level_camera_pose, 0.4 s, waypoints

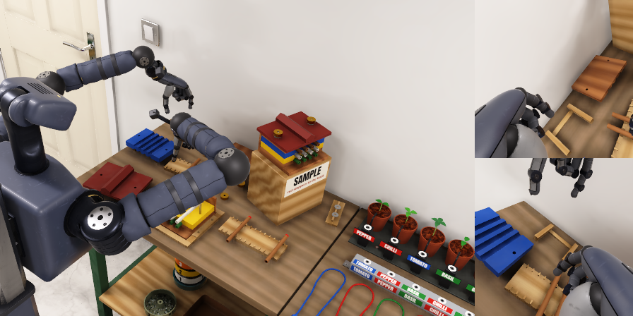R -122 1036 1376, -20 98 7, 35 1 94, 47, tips 15 4 125, 15 89 125, 6 43 74, -9 40 66, -21 39 59. L -139 957 1524, 9 98 -17, -89 0 -46, 47, tips 15 -4 124, 15 -89 125, 7 -43 74, -10 -41 66, -22 -39 60. Base. Camera 1153, 4 61 79, 100 -7 0
R470759594480598507535501594047t500500500i500500500m500500500r500500500l500500500 L465739631509598483411500454047t500500500i500500500m500500500r500500500l500500500 B500500500

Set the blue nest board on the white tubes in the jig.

R463767613478596515558500582047m500500499 L442753641517597483428500430047r500500499
